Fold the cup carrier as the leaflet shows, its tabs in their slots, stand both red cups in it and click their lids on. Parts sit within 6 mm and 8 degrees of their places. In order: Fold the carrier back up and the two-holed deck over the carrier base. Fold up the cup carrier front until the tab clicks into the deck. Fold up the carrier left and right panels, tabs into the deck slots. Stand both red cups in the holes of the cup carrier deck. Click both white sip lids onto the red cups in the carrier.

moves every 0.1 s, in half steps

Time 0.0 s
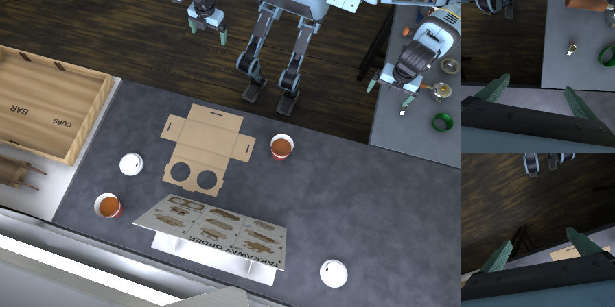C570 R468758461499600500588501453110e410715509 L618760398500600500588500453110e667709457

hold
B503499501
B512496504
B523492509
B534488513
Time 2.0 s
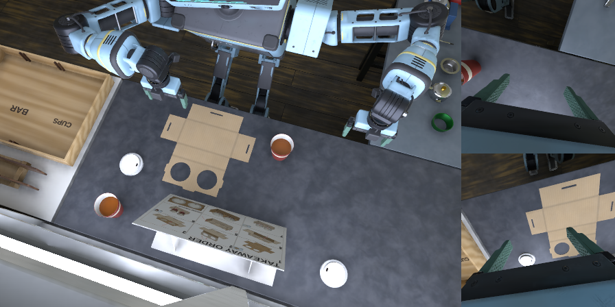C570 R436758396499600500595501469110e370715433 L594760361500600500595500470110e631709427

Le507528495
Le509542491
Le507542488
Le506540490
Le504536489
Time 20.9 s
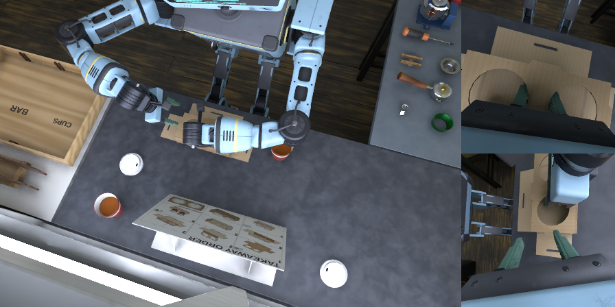C570 R439780399546587516499518402060e359734444 L467799386514590542595500469031e536746363

R509506615487424523500e502484497
R519512602487424523500e514484476
R541520573483424518500
R565528543480424512500
R587536512479426509500
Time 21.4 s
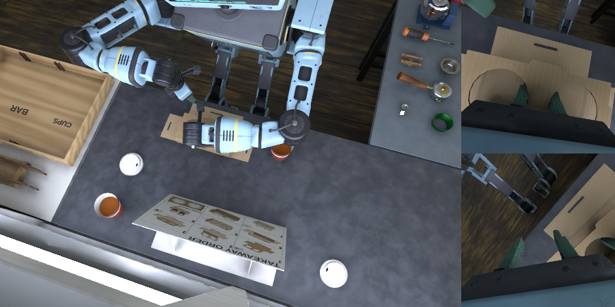C570 R450785419515596522563507423060e366731434 L467799386514589542595500469031e536746364

R599540491478428506500e604506386
R600540480479434504500e611506399
R591536480480440503500e606508421
R571528484486454501500e582508447
R548520488489470499500
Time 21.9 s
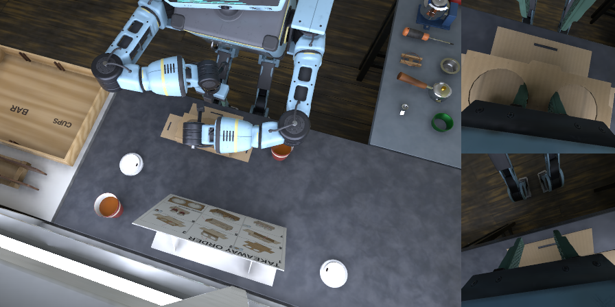C570 R473794415503599510594501466060e393733409 L467799386514589542595500469031e536746364

R523510492494486499500
hold
hold
hold
hold
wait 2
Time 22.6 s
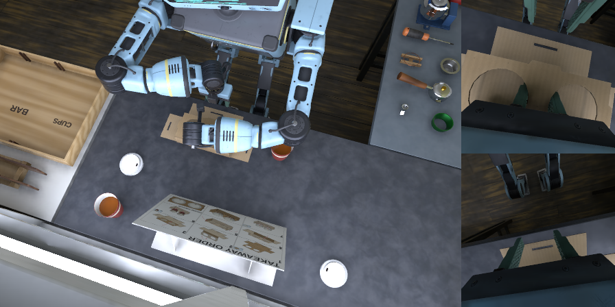C570 R475795415503600508595500469060e397734408 L467799386514589542595500469031e536746363

hold
R500516496502498501500
R499530493502496501500
R499530493500494500500
R499524493
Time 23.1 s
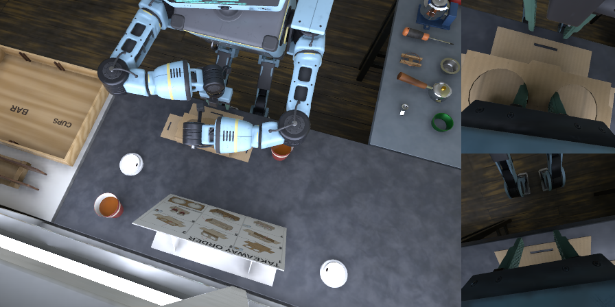C570 R475800414502600509596500472060e397737407 L467799386514589542595500469031e536746363

R498516492
R495510488
R494506485
R494506483
R494504485
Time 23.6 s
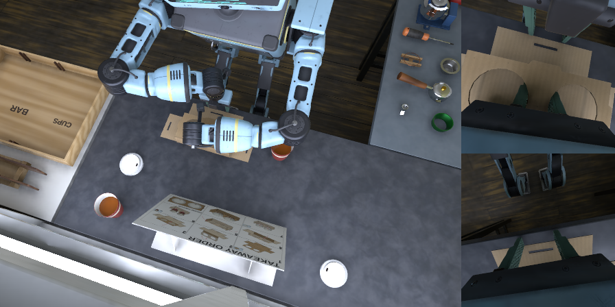C570 R475801412502600510596500472060e397738408 L467799386514589542595500469031e536746364

R493500487501500503500
R495496488501498510500
R497494489502500517500
R499492490501508514500
R500492488501516507500
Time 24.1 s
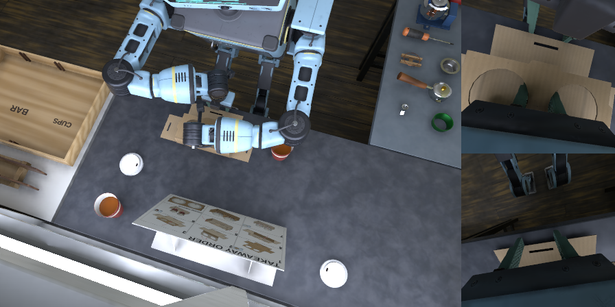C570 R475800412494599513594510469060e401736406 L467799386514590542595500470031e536746363

R498490487497512498500
R494486485491506491500
R494482483491500488500
R493482480490498490500
R493482480481498496500
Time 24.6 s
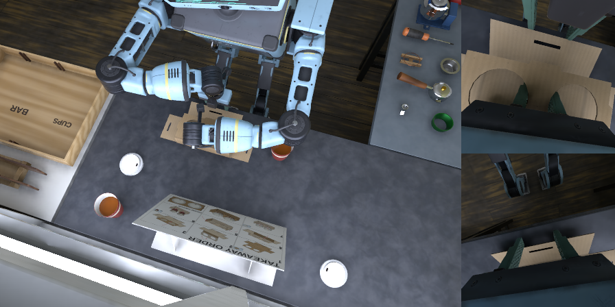C570 R474796411502600508595500468060e397735408 L467799385514590542595500469031e536746363

R492480477471498507500
R490480474464500512500e517452494
R489482471461502513500
R488486468460502514500
R487488465460502514500
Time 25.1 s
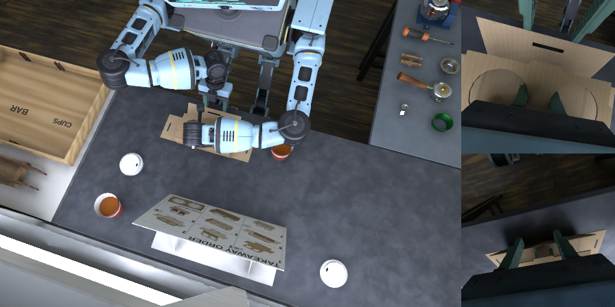C570 R472791405492596475595500469060e401725406 L467799385514590542595500469031e536746363

R488490464461502513500
R489494466464502512500
R491500472472500509500
R491504475480500507500
R492504477488502505500
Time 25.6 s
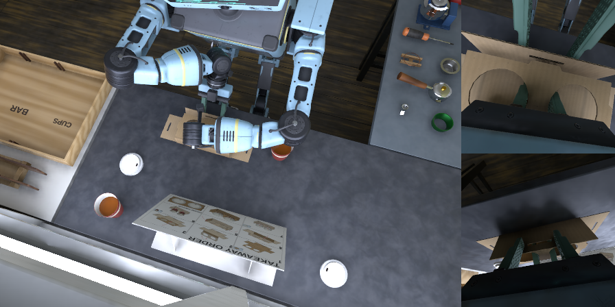C570 R470790397484586451595500469060e407721404 L467799385514590542595500469031e536746363

R492502482494502503500
R494502485496500503500
R496502486
hold
hold
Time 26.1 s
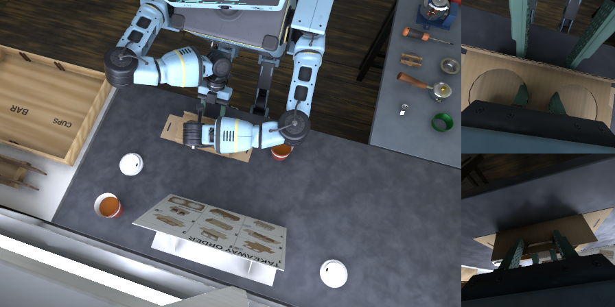C570 R469790395483584449595500469060e407720405 L467799385514590542595500469031e536746363

R499488502 L501504498500500500519
R501472510498502499504 L499482490
R494458519502512497500 L493444476
R477452524507524495500 L492414466500502500540
R448462515512544491500 L508418461496518503540
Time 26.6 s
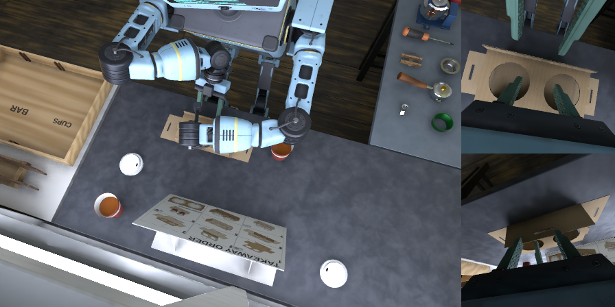C570 R466781399479586454590499457064e405716406 L466786380514590542595500467071e535740363

R426478502516562488500 L532440463493538505528e512448495
R417488497517570486500e429478541 L557472468487558507500e533442493
R419490498517570486500e430472548 L576496474485572510500e550454493
R420494499514570483500e424494549 L584506476486578513500e567460491
R421502497512570482500e420516554 L583508478489580515500e575470496
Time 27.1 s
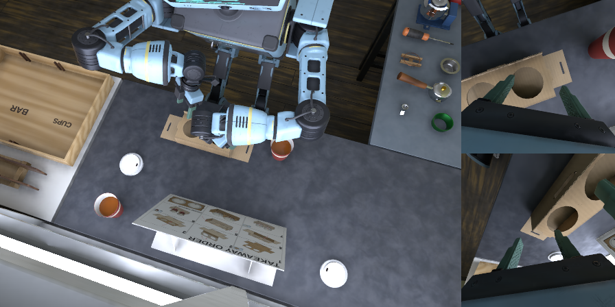C570 R443778399472595484544498410064e386713417 L484781372524595518559501419092e546728361

R421512495509570480500e422526557 L581508479491580516500e586490498
R423518494503570479500e426530564 L581508479493580517500e592500503
R426524493501570478500e430534569 L578506479496580519500
R430530493503568479500e441534565 L574508482499578518500
R442540493503554483500 L563520485501570514500
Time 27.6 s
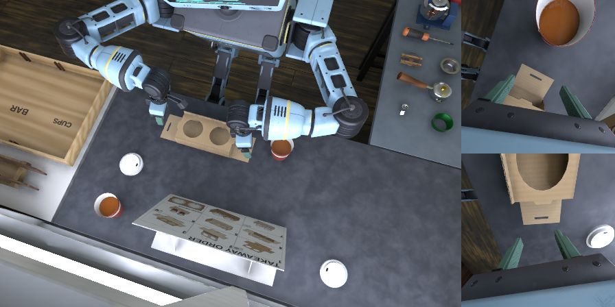C570 R423784397488599502480500402064e366721435 L505783367513599499488501401092e572727363

R460548494500538488500e470542538 L548532488500556512500
R479548497500520496500e483540518 L529542493501532507500
R491538500 L514542499
R498522499 L504526500
hold
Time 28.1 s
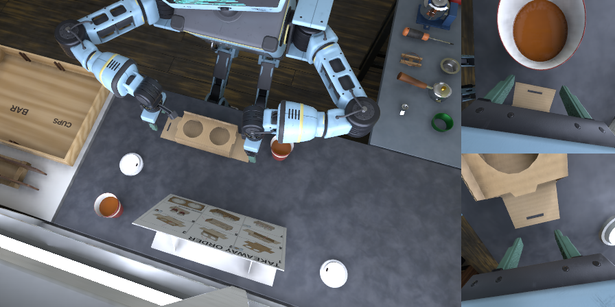C570 R419794397492600504468501405064e362729440 L511792366509600497468500405092e583733366

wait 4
L500502500
hold
hold
hold
R501520498498502499500 L498522499500496500472
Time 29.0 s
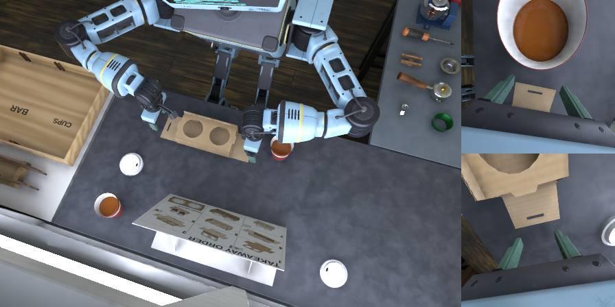C570 R419794397492600503468501405064e362729440 L511792366509600497469500405092e583733366

R502540497498504499500 L498542499499492502500
R501540498500506500500 L497540501
R504526497 L497526501500496500500
R506514497498502499500 L494516503
R508508498 L491510504
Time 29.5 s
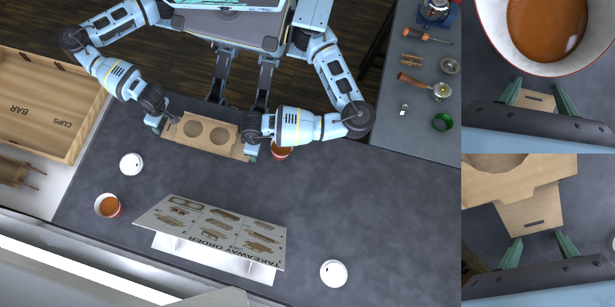C570 R420801396492600503465500406064e362733438 L510800366509600497474500404063e582738366

R511506497 L488508505
R515506494 L485506506
R514504496501500498500 L486504504503500502500e490496497
R511500497502502497500 L489500503505500503500
R511496497508502493500 L489498503511500501500
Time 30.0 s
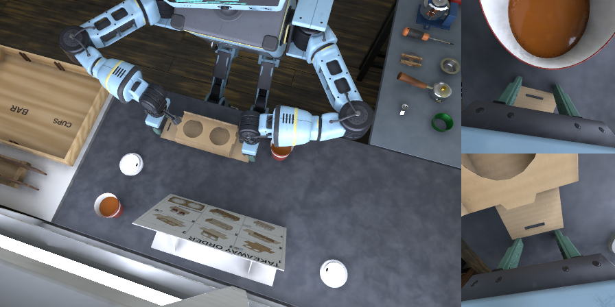C570 R421801396491600504466501406064e364733437 L509800366510599498473501404063e580737365

R511494497514500492500 L489496503516500500500
R509494496509492491500 L489494503513508501500
R510494494500486496500 L487494502505516503500
R509492496488488500500 L489492503492512507500
R513490498478492502500 L488492505480508512500
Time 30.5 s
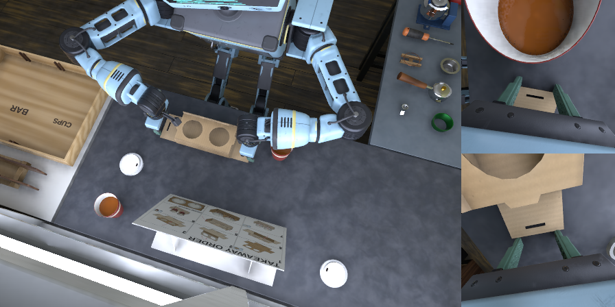C570 R421800395491599508472505404064e364733436 L509798366512599502467506406064e579736365

R514490499477496501500 L487490507482506513500
R515490497482498499500 L487488507487502511500
R515490497489506499500 L484488507493494508500
R518488496497512496500e504488493 L484488507500488504500
R522480494505506491500 L479482509510494503500
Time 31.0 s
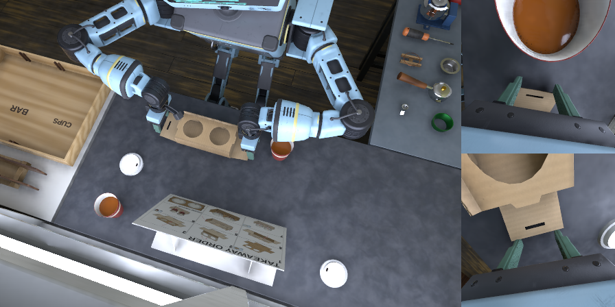C570 R422797395488599497467493406064e364731437 L508795366509599490471493405063e580735365

R531474490511496485500 L469476510516504504500
R536476488508496486500 L464476512512504507500
R541480488501498489500 L461480513507502508500
R539484487498500492500 L462486511504500509500
R536484488496500491500 L464486512504500509500e482492495
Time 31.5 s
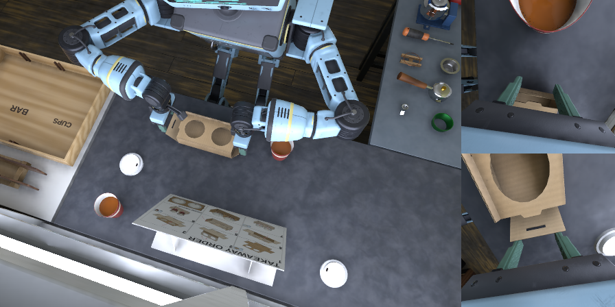C570 R430790393496600502469500405064e367728433 L500789369505600499469500405064e574733363

R531488490498500492500 L468490512502500508500
R525494491498500495500 L475494509502500505500
R522498494 L480498507
R516500495499500497500 L484498505
R514500496 L486498504
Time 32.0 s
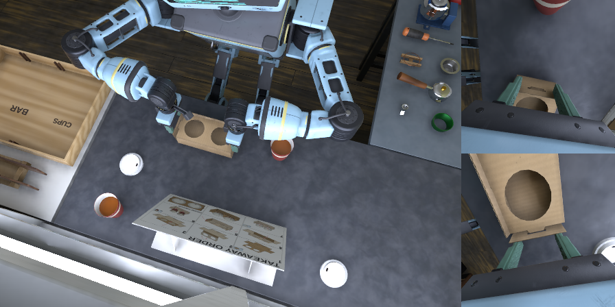C570 R436789391500600500469500405064e369729429 L494788371501600500469500405064e570732362

R511500497 L489500503
hold
hold
R495486502 L500494500501500503500
R481468501499502497540 L504486497
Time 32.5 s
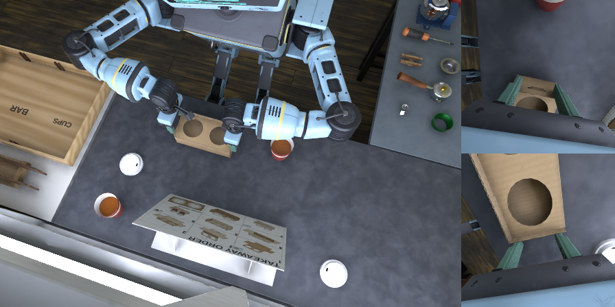C570 R437788390500600500469500405064e370728429 L493787371501600500469500405064e569732362

R460456482496512491540e472482537 L512476495
R445452458491524483537e462484552 L521470496500500500540
R435462427485538473500 L530464491499500497540
R432476405482548467500 L541460488498502492540
R429482394477554467500 L554460489494506485529
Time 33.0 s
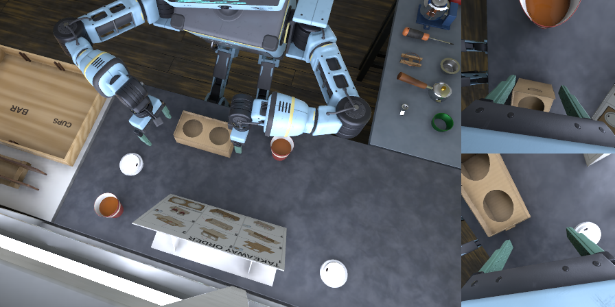C570 R422777376517598488444499417109e362728440 L500779369503600499468500405095e575728364

R428482391473554471500 L563462489493510480500
R426480390471554475500e487512523 L568464490493510480500
R425480392468554475500e493510512 L567464487491508479500e530456517
R422478390464554478500e497514505 L564466488491508479500e525440521
R421480392464554482500e502516497 L558468491493508480500e524440523
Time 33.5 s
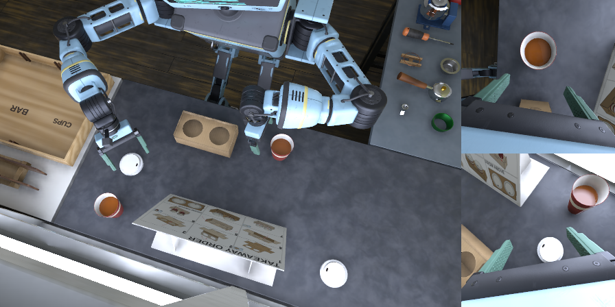C570 R402772347524583450411499455109e359732445 L517769366520597491461500408109e583717368

R425478396464552487500e507514488 L548472492494506483500e520458518
R433480406466546490500e510514483 L539480492493506487500e516478513
R448486430474534493500e510510483 L529486493496504491500e515486511
R466492454481524496500 L521490496497502494500e509484509
R484494475489514499500 L510494499
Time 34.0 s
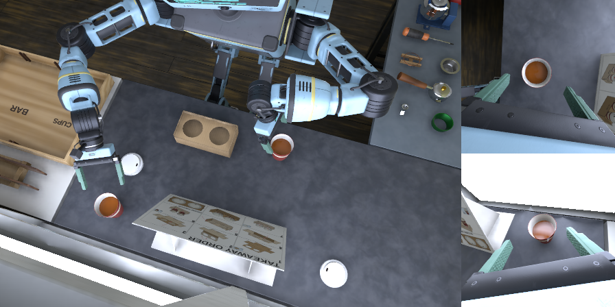C570 R385768326507566425400500490109e361735441 L527763365530594485456500410109e587710372

hold
L500500500501500498500
hold
R501504498 L500502500
R500512491 L503514499
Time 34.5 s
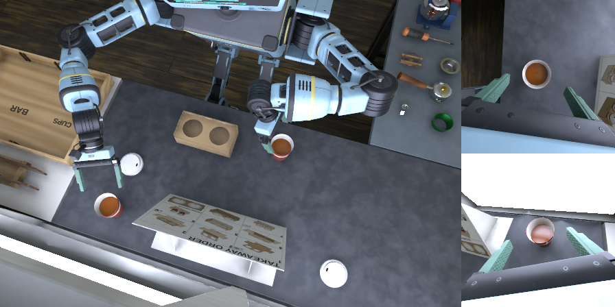C570 R385768324506564424400500493109e361735441 L527763365531594485456500410109e587709372

R500522479 L508528498
R500536468 L514542496500502500500
R499542461500500500497 L517550494500502500497
R501538462 L516546495
R501530469499500502497 L514538496500500500497
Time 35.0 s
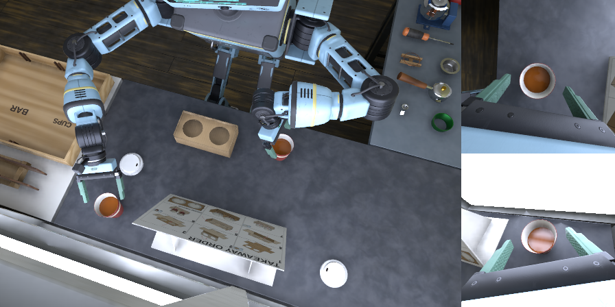C570 R385777316506565424400500492106e366739433 L531774364531594485456500410106e590715371

R502524476 L511532497
R502522480500500500497 L509528496500500500497
R501512487 L504516497
hold
hold
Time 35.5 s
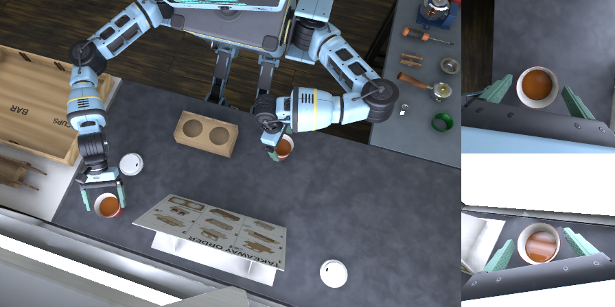C570 R385781312506564424400500492100e370741430 L533780363531594485456500410100e591719371

R500500500498500499497 L500500500500500500497
hold
R500500500500500500497 L500500500500500500497
hold
R502500501500500500497 L500500500500500500497
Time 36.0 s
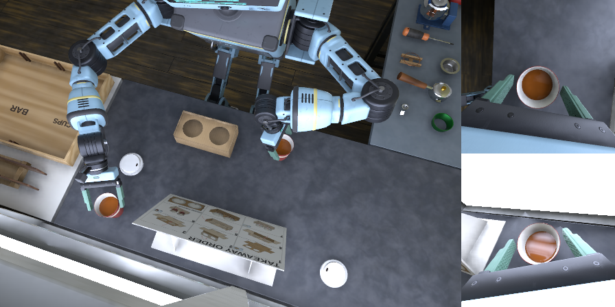C570 R385781312506564423400500492094e369742430 L533779363531594485456500410094e591719371

hold
R500500500500500500497 L500500500500500500497
hold
R500500500500500500497 L500500500500500500497
hold
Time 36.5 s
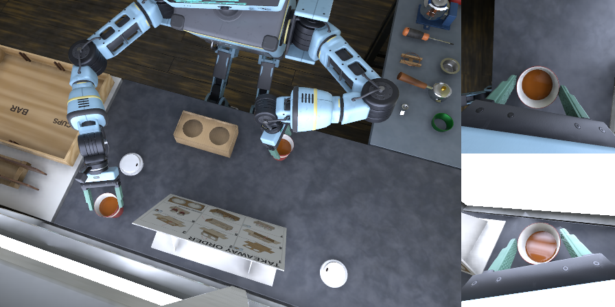C570 R385781312506564423400500492085e369742430 L533779363531594485456500410085e591719371

R500500500500500500497 L500500500500500500497
hold
R500500500500500500497 L500500500500500500497
hold
R500500500500500500497 L500500500500500500497
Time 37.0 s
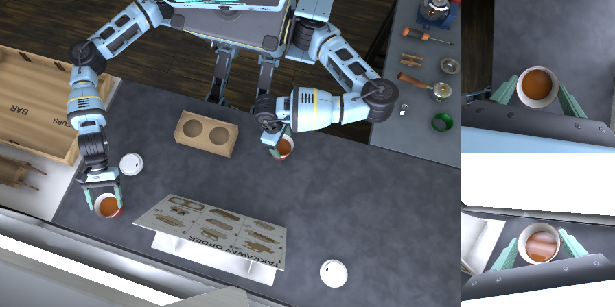C570 R385781312506564423400500492079e369742430 L533779363531594485456500410080e591719371

hold
hold
hold
R502482501 L500490500e501488503
R507462508500498500500 L500478500
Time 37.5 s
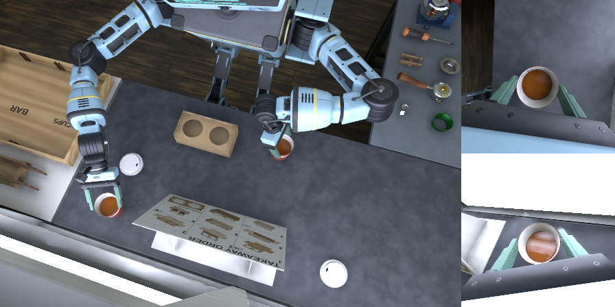C570 R385780312506564424400500492079e369741430 L533779363531594485456501410079e592718372

R527446529500488500500 L492464502500502500500
R549446552500478500500 L481454505500504500500
R565454568500472500500e468480546 L463454509500510500500
R573462575499468502500e469482547 L448458512500516500500
R577468580499468502500e472486546 L438462513500518500500
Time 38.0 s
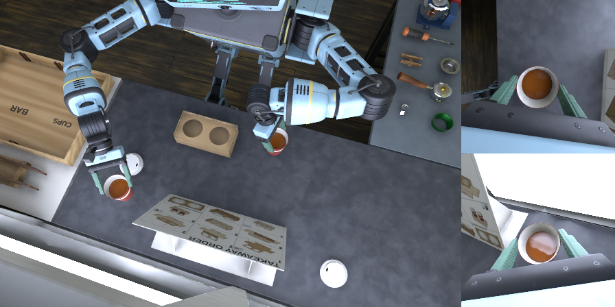C570 R399767326521564426404500473079e362736439 L525768365530594483449501414079e585711370

R577470580500468500500e477488537 L437466515500520500500
R579468581501466498500e481490535 L436468517500520500500
R578472582500466500500e483492534 L436472517500518500500
R578474582498468499500 L432476515499520502500
R580486583500466500500 L431484517500520500500
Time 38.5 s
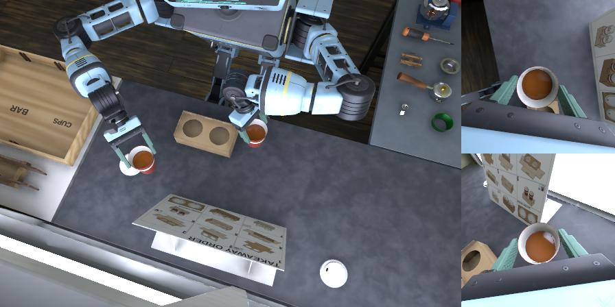C570 R419760347542564435416500446079e357733448 L507760369526594478434500425079e568705367

R580492583500466500500 L429486516500520500500
R579496585500466500500 L429490516500522500500e434488500
R579498585500466500500e496498511 L428494517500522500500e436492501
R578500587500466500500e497496505 L430498518499520502500e437494502
R575500583500466500500 L437500515501518503500e445496504
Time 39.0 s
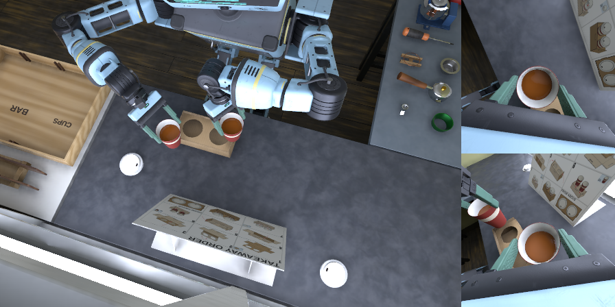C570 R441759370559564451437499422079e356733452 L488758373521594473421501439079e550703367

R571502578501468498500 L448502512502516501500
R557500562501476498500 L461500508500512500500
R538500542500484500500 L474500506500508500500
R520498522500492500500 L486500504
hold
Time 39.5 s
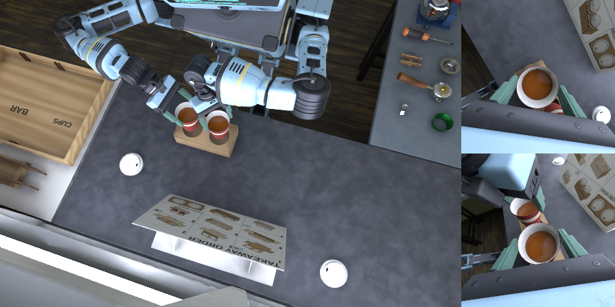C570 R454759384568564464453500412079e356734451 L478758375519594472415501447079e541703367

hold
L500498500
R500502500 L500500500
R500516500 L500514500
R501532498 L502532501497500501500
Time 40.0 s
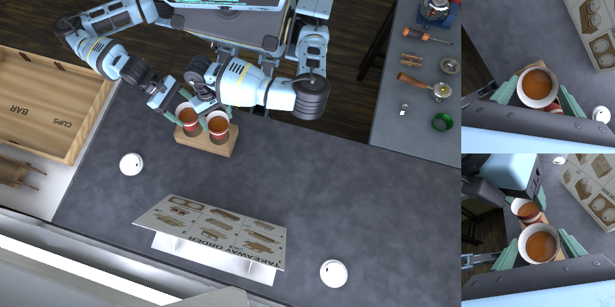C570 R454760384568564464453500412079e356735451 L478760375519594472415501447079e541704367

R499548497 L502550501
R498560499e500520504 L503558499
R498560499 L500558500
R500552500 L500552500e494522494
R500540500 L499538502
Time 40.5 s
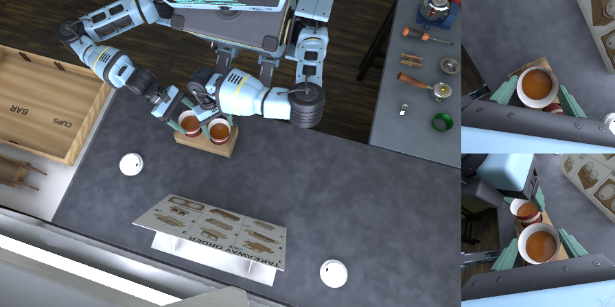C570 R454775384568564464453500412079e356741452 L479774375518594471415500447079e540711365

R500526500 L499524502
R499520502 L502520501
R500518500502500501521 L502520501500500500521
R500512500 L500510500
L500504500
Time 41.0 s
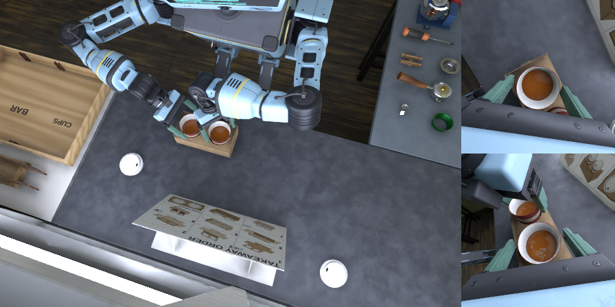C570 R454781384568564464453500412100e356744452 L479780375518594470415500447100e539714364

hold
hold
hold
R497494501 L498482503
R494486503 L498460503500502500497
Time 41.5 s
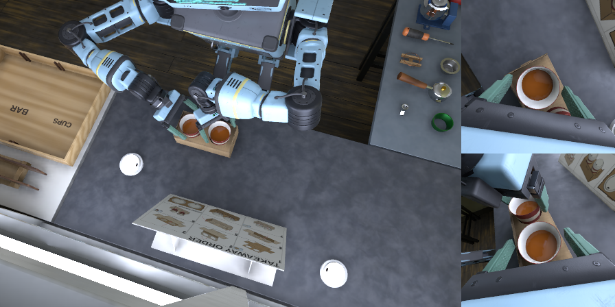C570 R453780384568564464453500412100e356743452 L479779375518594471415500447100e539713365

R490480506 L506438494498504499500
R487474507 L522432478497504498500
R483466509 L545460445492508498497e559474501
R476462507500500500497 L568498414490514494500e583494496
R465468497502510501500 L581516401488516493497e594510495
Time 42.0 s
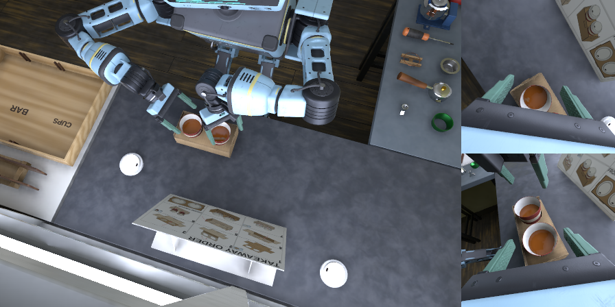C570 R449772386568564464453500412097e354740457 L487767365518592464412499453094e551707365

R454474484503522502497 L581516399488516493500e597516499
R446484474504532505500 L579514400487516495497e591518505
R441496467506536506497 L579516400487514495500e588518510
R439502461508540507500 L581516401487514495497e584520514
R439504461508540507497 L579514400487514495500e582520518
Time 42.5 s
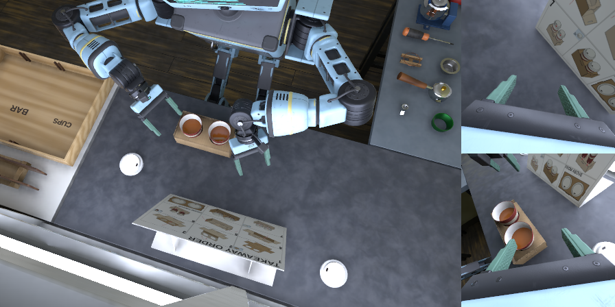C570 R434769379552569450429502429091e352736462 L510772337517586452406500466085e576712367

R440508464505540507500 L579516400488516498497e575524521
R437512465507540508497 L579516400486516497500e571524524
R440516464509538505500 L578514401486516497500e564524524
R442520465508536502497 L578514401486514497500e555522524
R442524468508536502500 L579514400486514497500e549524523
